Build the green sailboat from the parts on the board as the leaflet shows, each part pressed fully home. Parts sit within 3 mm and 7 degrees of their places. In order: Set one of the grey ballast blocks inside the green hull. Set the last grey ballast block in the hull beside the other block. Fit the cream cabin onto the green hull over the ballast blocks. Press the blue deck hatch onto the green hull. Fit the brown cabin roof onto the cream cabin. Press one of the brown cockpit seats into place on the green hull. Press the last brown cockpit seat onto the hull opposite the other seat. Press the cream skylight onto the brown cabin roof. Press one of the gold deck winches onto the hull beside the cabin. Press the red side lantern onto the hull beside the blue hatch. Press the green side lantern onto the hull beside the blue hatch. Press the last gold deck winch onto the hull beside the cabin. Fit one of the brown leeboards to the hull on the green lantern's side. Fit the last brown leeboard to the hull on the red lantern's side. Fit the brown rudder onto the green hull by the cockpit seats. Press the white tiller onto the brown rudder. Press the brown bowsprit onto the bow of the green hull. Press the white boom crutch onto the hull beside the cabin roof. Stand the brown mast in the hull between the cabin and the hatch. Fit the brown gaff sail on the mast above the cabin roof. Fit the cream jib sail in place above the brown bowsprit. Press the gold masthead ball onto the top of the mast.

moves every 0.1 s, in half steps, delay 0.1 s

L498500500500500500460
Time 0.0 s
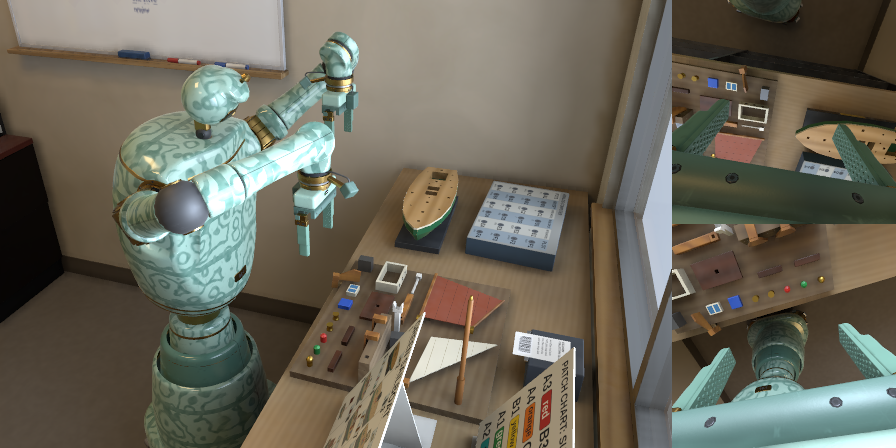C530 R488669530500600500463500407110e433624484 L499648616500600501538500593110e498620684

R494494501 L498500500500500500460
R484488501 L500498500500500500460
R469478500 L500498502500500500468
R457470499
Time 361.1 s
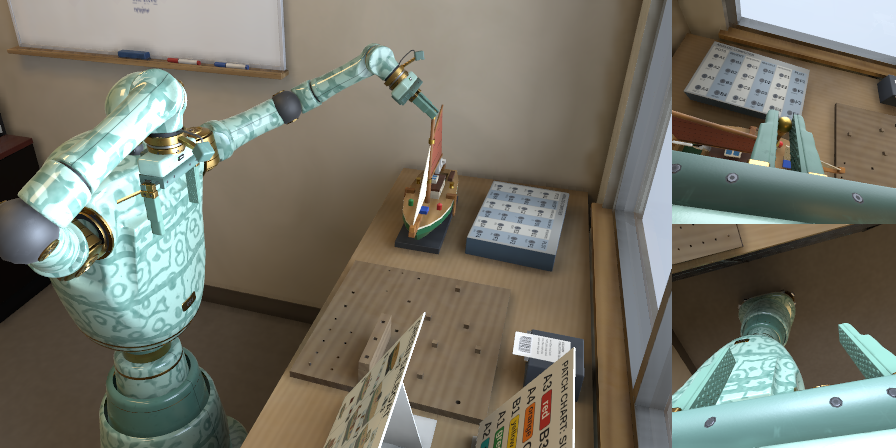C530 R429632490500600500469501405110e390608437 L566646653573563474467500405014e461645671

L509528498
hold
L506522499
L502508500
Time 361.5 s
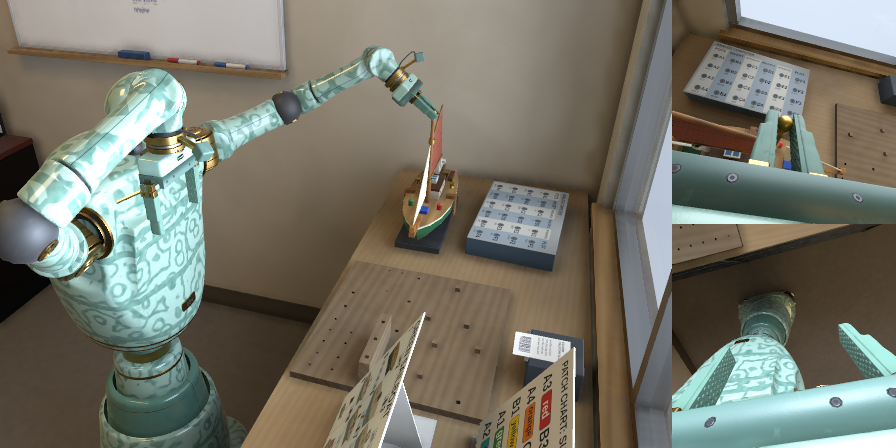C530 R429632490500600500469501405110e390608437 L566647653573563474467500405014e461646671

L500498500
L500496500
hold
hold
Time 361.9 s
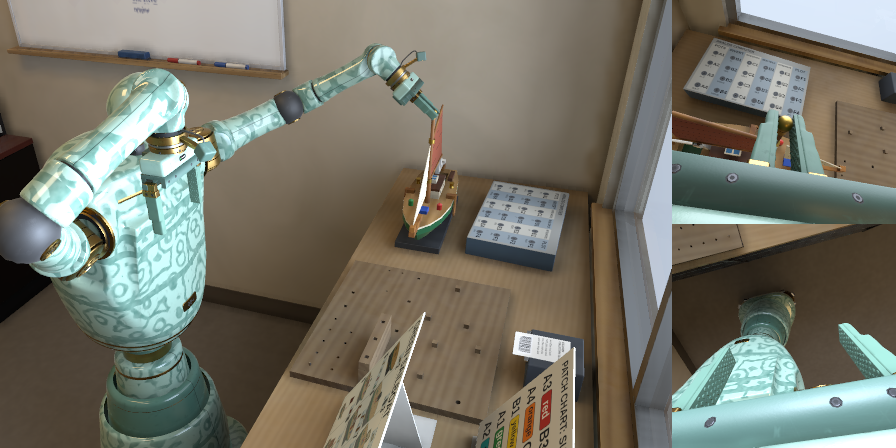C530 R429632490500600500469500405110e390608437 L566647653572565475467499406014e462645670

hold
L500498500500500500510
L498498500500500500509
L498500500
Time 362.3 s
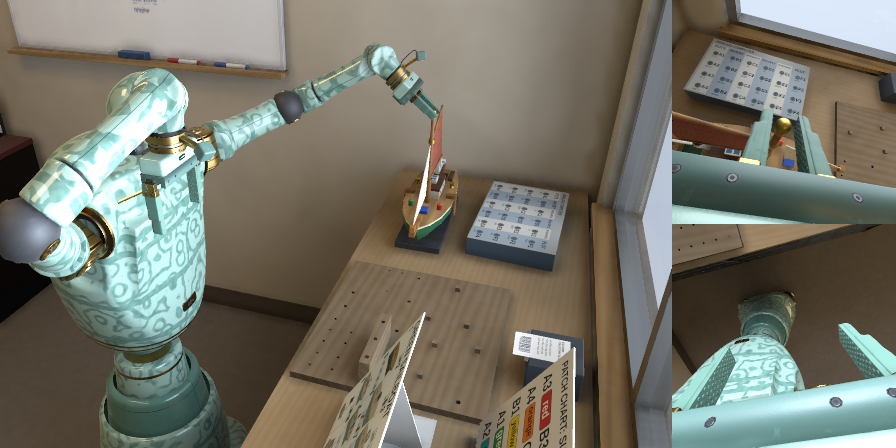C530 R429632490500600500469500405110e390608437 L566646653572565475467499406023e462645670

hold
hold
hold
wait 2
L487486505
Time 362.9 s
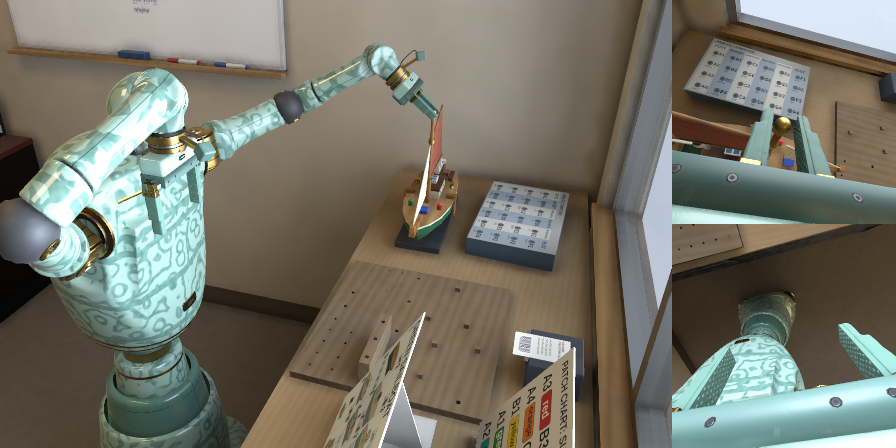C530 R429632490500600500469500405110e390608437 L566647653572565475467499406023e462645670

L476476507500500502500
L480480506503500513500
L494490501507500524500
L501494496510500531500
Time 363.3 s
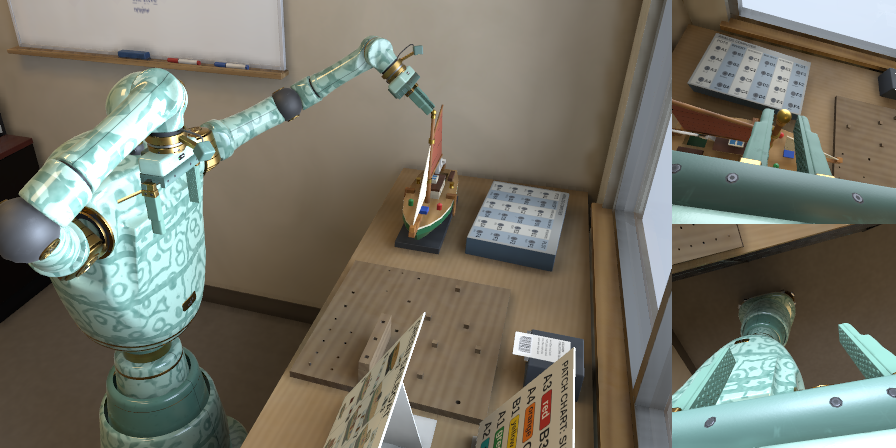C530 R429632490500600500469500405110e390608437 L563643655566571476467499405023e464641668

L503494496510500531500
L500492498509502528500
L500492500509502524500
L498494500508500520500
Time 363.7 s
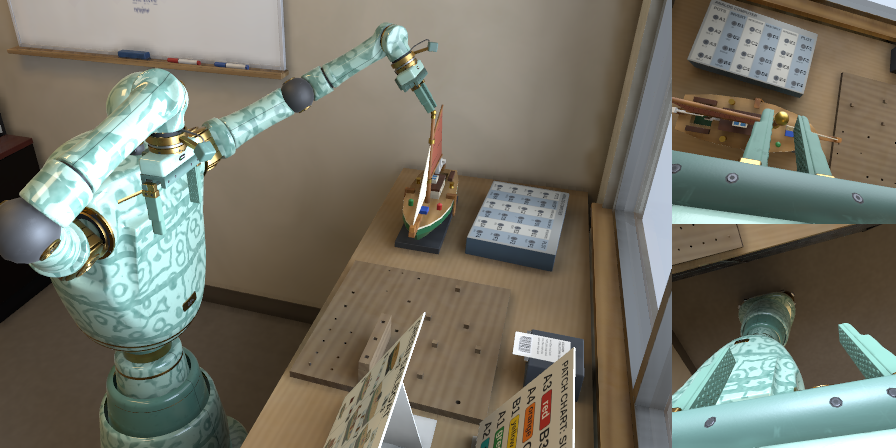C530 R429632490500600500469500405110e390608437 L563642654550584481466499406023e472628652

L496496499
hold
L499500504
L500500502500500500477
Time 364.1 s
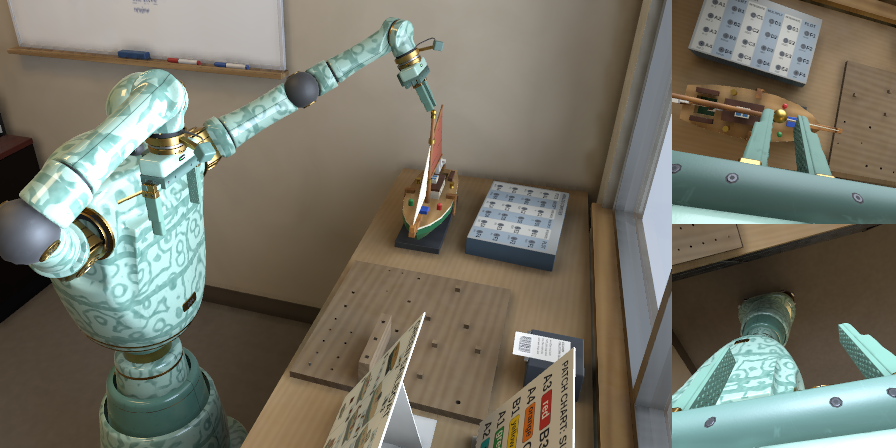C530 R429632490500600500469500405110e390608437 L563641655546587483467499406023e475624644

hold
hold
hold
hold
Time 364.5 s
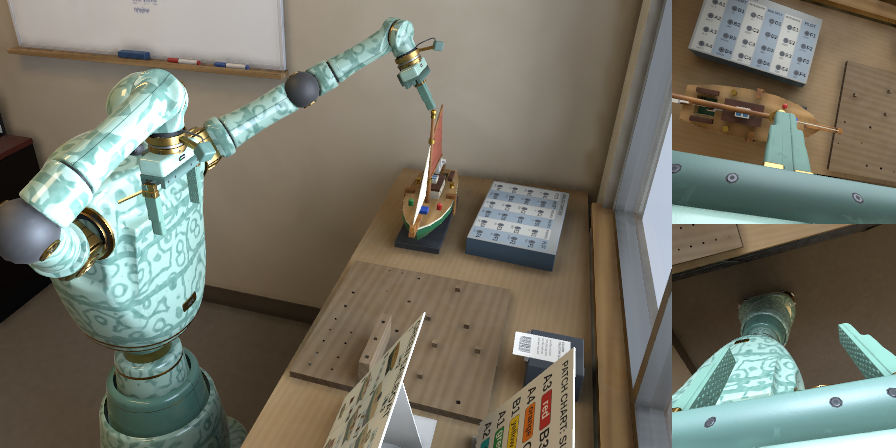C530 R429632490500600500469500405110e390608437 L563641654546587483467499406000e475624644

hold
hold
L500504500
L500508502
L500510502
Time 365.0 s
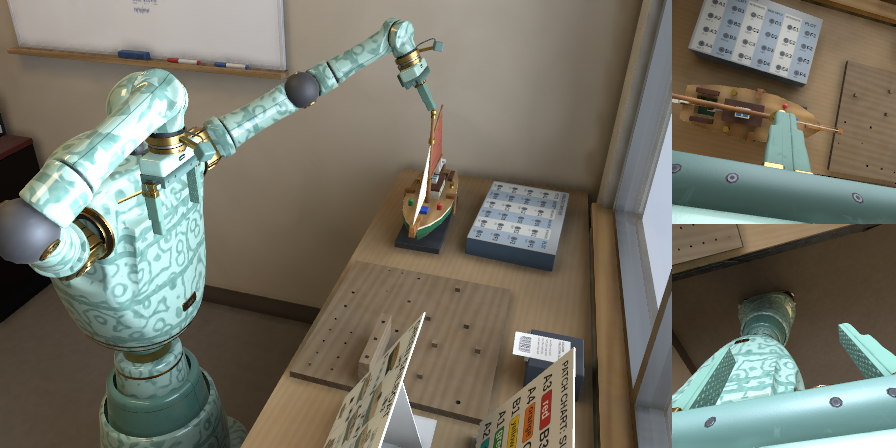C530 R429632490500600500469500405110e390608437 L563642654546587483467499406000e474625646

L498510502
L498514500
L502516502
L504516503
